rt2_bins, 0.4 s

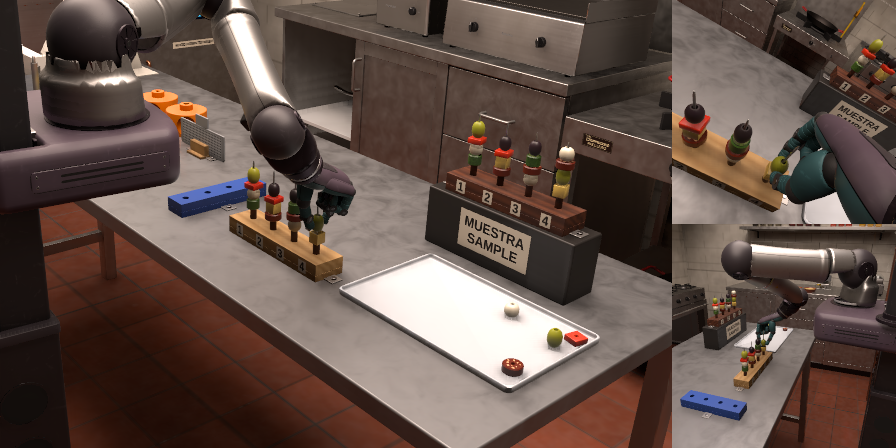R 404 -40 94, 5 21 -98, 99 10 8, 7, tips 15 32 124, 15 63 125, 6 45 62, -10 43 56, -22 42 51. Base. Camera -319 -1090 657, 54 74 -41, 82 -57 5

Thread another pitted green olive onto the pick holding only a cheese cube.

0 129 126 129 128 128 128 234 127 120 130 127 135 130 128 128 128 128 128 128 128 128 128 128 128 128
